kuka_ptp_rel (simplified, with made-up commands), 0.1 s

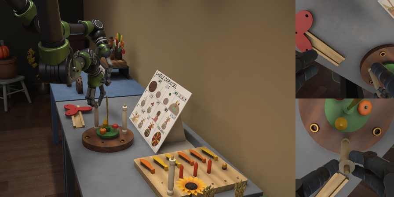R joints -36 9 82 -21 -56 -147, 504 48 162, -1 0 -100, -99 -16 1, 13, tips 0 -15 144, 12 14 146, -12 15 145. L joints 4 39 48 41 -95 92, 665 190 249, -13 -3 -99, 5 -100 3, 75, tips 0 47 145, 12 -46 147, -12 -45 147. Torso joints 826. Base. Camera -458 -1070 685, 72 61 -32, 65 -76 3

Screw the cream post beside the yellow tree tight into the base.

R: PTP_REL {A1 -0.85, A2 1.99, A3 -2.49, A4 -4.08, A5 -6.65, A6 11.55}
R: GRIP(0.0)
R: SET_thumb({thumb_x 0.0, thumb_y 8.9, thumb_z -4.9})
R: SET_index({index_x 0.0, index_y -6.6, index_z -2.9})
R: SET_middle({middle_x 0.0, middle_y -7.4, middle_z -2.9})
L: GRIP(75.7)
